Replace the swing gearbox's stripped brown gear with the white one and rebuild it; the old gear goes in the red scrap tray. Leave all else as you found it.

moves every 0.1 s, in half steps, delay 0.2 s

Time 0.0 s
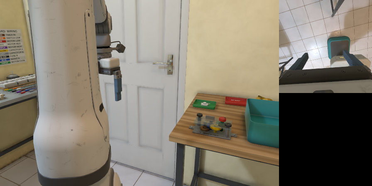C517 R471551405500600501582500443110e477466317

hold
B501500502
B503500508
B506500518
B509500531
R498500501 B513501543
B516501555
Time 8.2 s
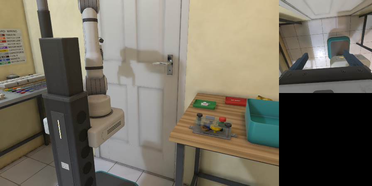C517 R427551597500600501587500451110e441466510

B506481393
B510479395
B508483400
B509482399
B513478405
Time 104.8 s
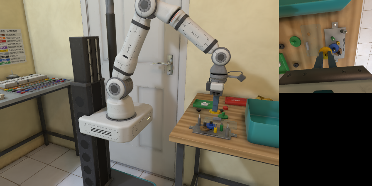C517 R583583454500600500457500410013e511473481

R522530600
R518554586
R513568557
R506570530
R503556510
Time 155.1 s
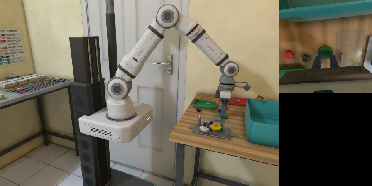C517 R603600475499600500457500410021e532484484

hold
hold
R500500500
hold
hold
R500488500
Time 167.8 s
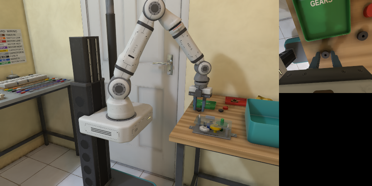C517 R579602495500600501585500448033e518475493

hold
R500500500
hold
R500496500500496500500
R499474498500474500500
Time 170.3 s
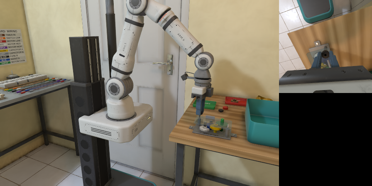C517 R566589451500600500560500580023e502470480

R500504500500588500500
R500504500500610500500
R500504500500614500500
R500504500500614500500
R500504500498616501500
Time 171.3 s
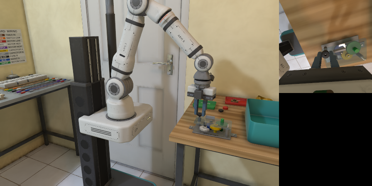C517 R566589451500600500566500425023e503470480

R500504500501616502500
R500504500501616502500
R500504500499614502500
R500506500498614501500
R500506500500616500500
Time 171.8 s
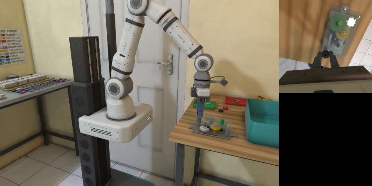C517 R566589451500600500468500405023e503470479

R500506500501616502500
R500506500501616502500
R500506500501614502500
R500506500499614502500
R500506500499616502500
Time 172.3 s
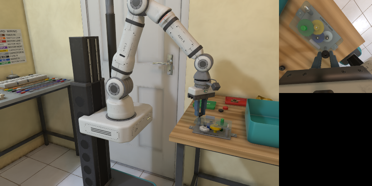C517 R566589451500600500402501480023e503470479

R500506500501616502500
R500506500501616502500
R500506500501614502500
R500506500501614502500
R500506500501616502500
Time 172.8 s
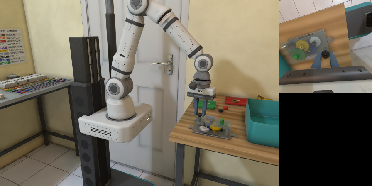C517 R566589451500600500433500574023e503470479

R500506500501616502500
R500506500501608502500
R500506500501568502500
R500506500500526500500
R500506500500506500500
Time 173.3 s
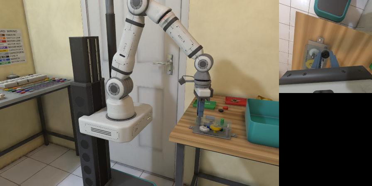C517 R566590451500600500517500598023e503470479

hold
hold
R500506500500500500510
R500506500500500500505
R500504500
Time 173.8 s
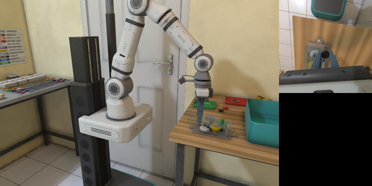C517 R566590451500600500520500598027e503470479

hold
R498498501500492500500
R500498500500454500500
R500500500500412500500
R500500500500392500500
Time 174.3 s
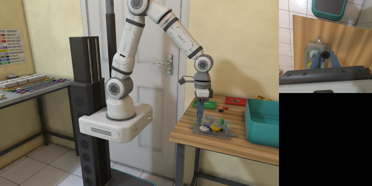C517 R566590451500600500506500600028e503470479

R500500500500388500500
R500498500502386499500
R500498500502386499500
R500500500500386500500
R500500500500386500500
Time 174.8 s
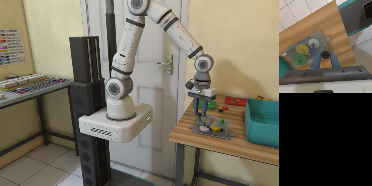C517 R566590451500600500418500558028e503470479

R500500500502386499500
R500500500502386499500
R500500500499386498500
R500500500499386498500
R498498501500386500500
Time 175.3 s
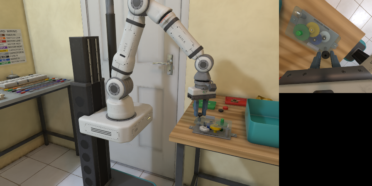C517 R566590451500600500409500458028e503470479

R500500500500386500500
R500500500502386499500
R500500500502388499500
R500500500500388500500
R500500500500386500500
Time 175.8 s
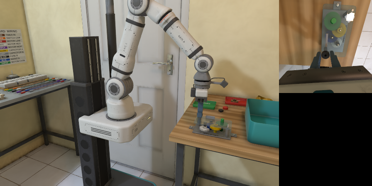C517 R566590451500600501490501401028e503470479

R500500500500386500500
R500500500499386498500
R500500500499386498500
R500498500500386500500
R500500500500386500500
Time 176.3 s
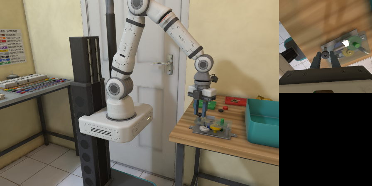C517 R566590451500600500581500441028e503470479

R500500500502386499500
R498500501502386499500
R500500500500388500500
R500500500499388498500
R500498500501394498500
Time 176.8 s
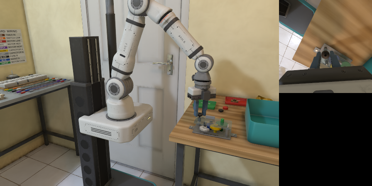C517 R566590451500600500592500540028e503470479

R500498500500432500500
R500500500500474500500
hold
hold
R500500500500500500472
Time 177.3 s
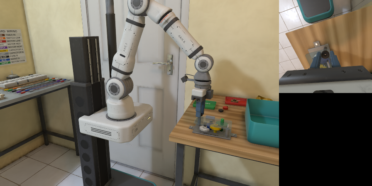C517 R566590451500600500560500580028e503470479

hold
hold
hold
hold
hold
R500498500500508500500
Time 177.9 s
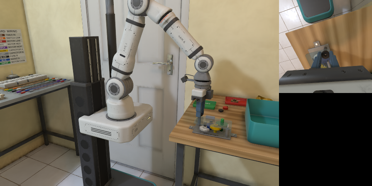C517 R566590451500600500560500580023e503470479

R500498500500546500500
R500498500500588500500
R500498500498610501500
R500498500499614502500
R500498500501614502500
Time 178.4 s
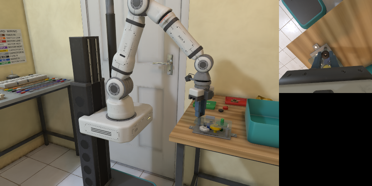C517 R566590451500600500592500538023e503470479

R500498500501614502500
R500498500499614502500
R500498500499614502500
R500498500501614502500
R500498500501614502500
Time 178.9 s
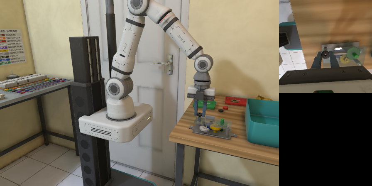C517 R566590451500600500579500439023e503470479

R500498500501614502500
R500498500501614502500
R500498500501614502500
R500498500501614502500
R500498500500614500500
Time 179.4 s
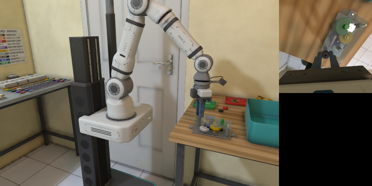C517 R566590451500600500488500401023e503470479

R500498500500614500500
R500498500500614500500
R500498500500612500500
R500498500501612502500
R500498500501614502500
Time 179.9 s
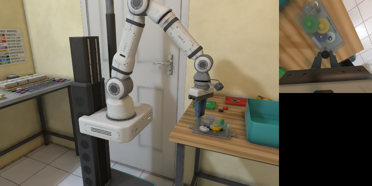C517 R566590451500600500408500460023e503470479

R499498498501614502500
R499498498499614502500
R499498498499614502500
R499498498499614502500
R499498498501614502500
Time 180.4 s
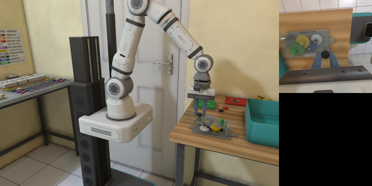C517 R566590451500600500420500559023e503470479

R499498498501614502500
R500498500501614502500
R498498501501606502500
R498498501501568502500
hold
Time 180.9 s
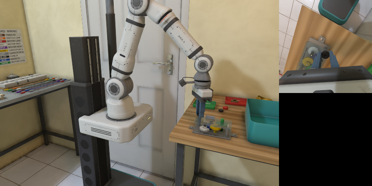C517 R566590451501600500509500600023e503470479

hold
hold
R498496501501500502510
R498496501501500502505
hold
R500498500
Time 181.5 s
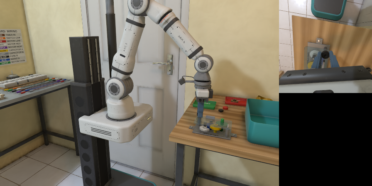C517 R566590451500600500520500598027e503470479

R500500500500474500500
R500500500500430500500
R500500500500400500500
R500500500502388499500
R500500500502386499500
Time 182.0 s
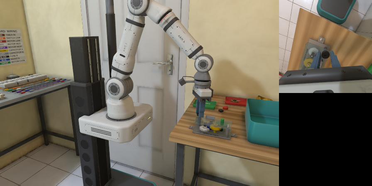C517 R566590451500600500478500597028e503470479

R500500500501386498500
R500500500499386498500
R500500500500386500500
R500500500500386500500
R500500500502388499500
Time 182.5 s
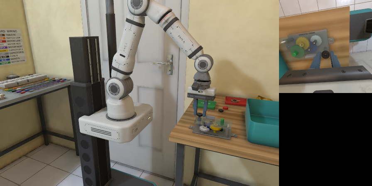C517 R566590451500600500404500529028e503470479

R500498500502388499500
R500498500500386500500
R500500500500386500500
R500500500500386500500
R500500500501386498500
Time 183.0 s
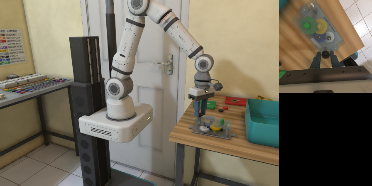C517 R566590451500600500426500433028e503470479

R500500500501386498500
R498500501500386500500
R500500500500386500500
R500500500500386500500
R500500500500386500500
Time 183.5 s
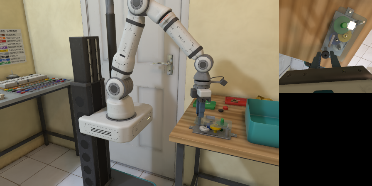C517 R566590451500600500521500402028e503470479

R500498500500386500500
R500498500501388498500
R500500500501388498500
R500500500500386500500
R500500500500386500500
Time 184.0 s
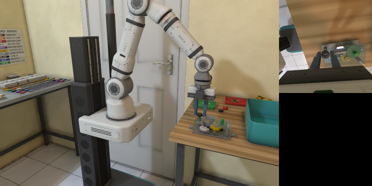C517 R566590451500600500595500469028e503470479

R500500500500386500500
R498500501499386498500
R500500500501386498500
R500498500502412499500
R500500500500456500500
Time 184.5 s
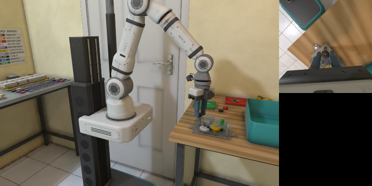C517 R566590451500600500575500567028e503470479

R500500500
hold
hold
R500500500500500500472
hold
hold
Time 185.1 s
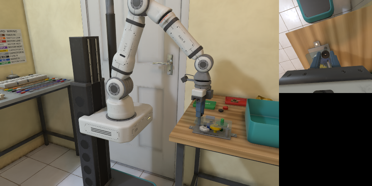C517 R566590451500600500560500580028e503470479

hold
hold
hold
R500500500500526500500
R500500500500570500500
R500500500500600500500
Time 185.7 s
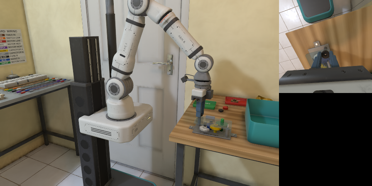C517 R566590451500600500562500579023e503470479

R500500500501612502500
R500500500501614502500
R500500500499614502500
R500500500499614502500
R500500500499614502500
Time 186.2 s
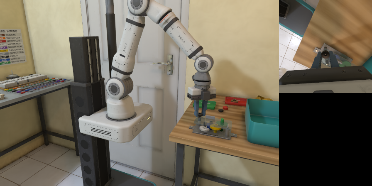C517 R566590451500600501600500497023e503470479

R500500500501614502500
R500500500501612502500
R500500500501612502500
R500500500501614502500
R500500500501614502500
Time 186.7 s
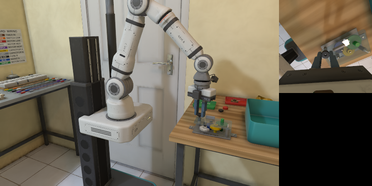C517 R566590451500600500549500413023e503470479

R502500499501614502500
R502500499501614502500
R502500499500614500500
R502500499500614500500
R501500498498614501500
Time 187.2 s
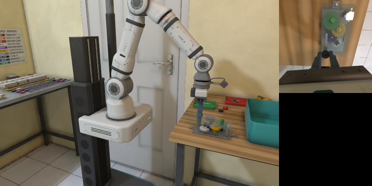C517 R566590451500600500449500414023e503470479

R501500498498614501500
R499500498498614501500
R499500498498614501500
R499500498499614502500
R499500498499614502500
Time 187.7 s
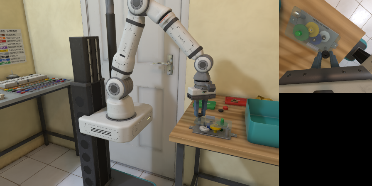C517 R566590451501600500400501501023e503470479

R499500498499614502500
R499500498501614502500
R499500498501614502500
R499500498501614502500
R499500498501614502500
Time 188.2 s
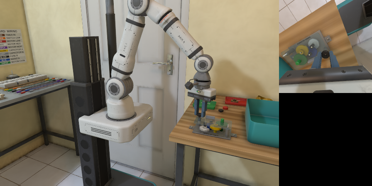C517 R566590451501600500451500587023e503470479

R499500498501588502500
R498500501501544502500
hold
hold
hold
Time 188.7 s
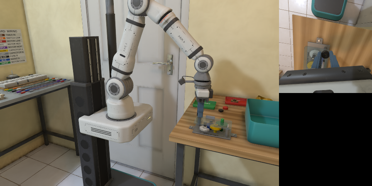C517 R566590451500600500520500598023e503470479

hold
R500500500500500500510
R500500500500500500505
hold
hold
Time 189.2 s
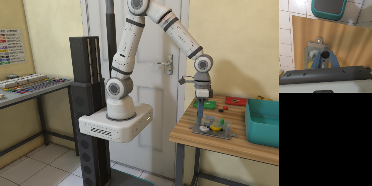C517 R566590451500600499520500598033e503470479

hold
hold
R500500500500492500500
R500500500500454500500
R500500500502412499500
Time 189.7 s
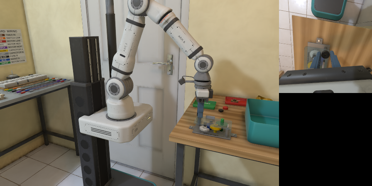C517 R566590451500600500518500598028e503470479

R500500500502390499500
R500500500500386500500
R498498501500386500500
R498498501500386500500
R500500500500388500500
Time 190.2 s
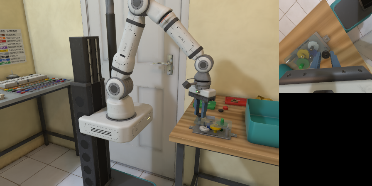C517 R566590451500600500432500573028e503470479

R500500500502388499500
R500500500502386499500
R500500500502386499500
R500500500500386500500
R500500500499386498500
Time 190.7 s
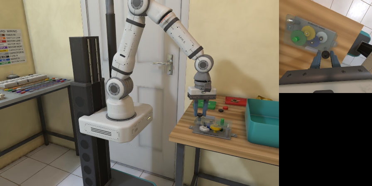C517 R566590451500600500402500478028e503471479

R500500500499386498500
R500500500500386500500
R500500500500386500500
R500498500502386499500
R500498500502386499500
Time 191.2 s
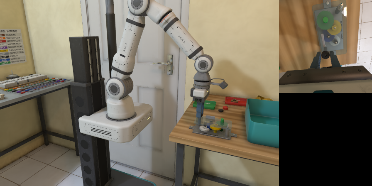C517 R566590451500600500470500405028e503470479

R500500500500386500500
R500500500500388500500
R498500501500388500500
R500500500499386498500
R500500500499386498500
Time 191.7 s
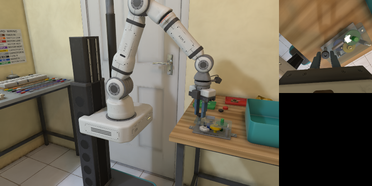C517 R566590451500600500567500425028e504471479

R500500500502386499500
R500500500502386499500
R500500500500386500500
R500498500499386498500
R500498500499386498500
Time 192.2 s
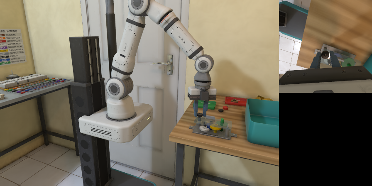C517 R566590451500600500598500520028e504471479

R499500498500394500500
R500500500500434500500
R500500500500476500500
R498500501500496500500
hold
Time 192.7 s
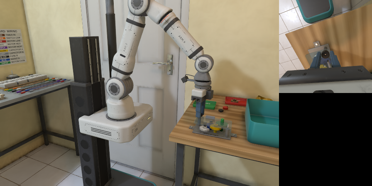C517 R566590451500600500560500580028e503470479

R500500500500500500472
hold
hold
hold
R500500500500508500500
R500500500500546500500
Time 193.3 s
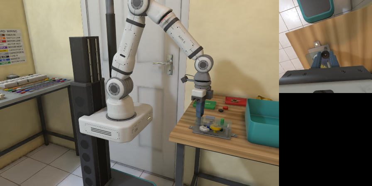C517 R566590451500600500560500580023e503470479

R500500500500588500500
R500500500500610500500
R500500500500614500500
R500498500500614500500
R500498500501614502500
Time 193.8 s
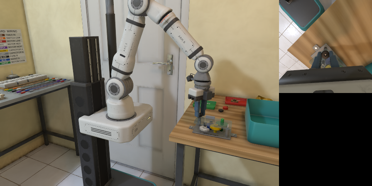C517 R566590451500600500596500528023e503470479

R500498500501614502500
R500498500501614502500
R500498500501614502500
R500498500501614502500
R500498500501614502500
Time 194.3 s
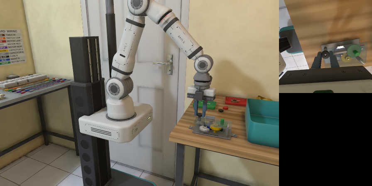C517 R566590451501600500573500431023e503470479

R500498500501612502500
R500498500501612502500
R500498500501614502500
R500498500501614502500
R502498499501614502500
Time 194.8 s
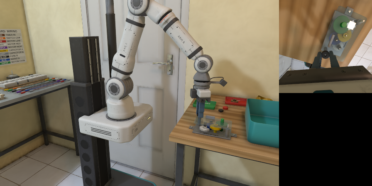C517 R566591451500600500478500402023e503470479

R502498499500614500500
R500498500498614501500
R500498500498614501500
R500498500498614501500
R500498500499614502500
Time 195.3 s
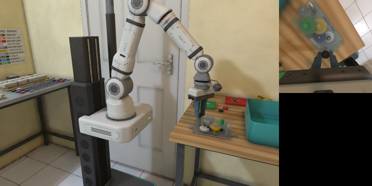C517 R566591451500600500405500470023e503470479

R500498500501614502500
R500498500501614502500
R500498500501614502500
R500498500501614502500
R500498500501614502500
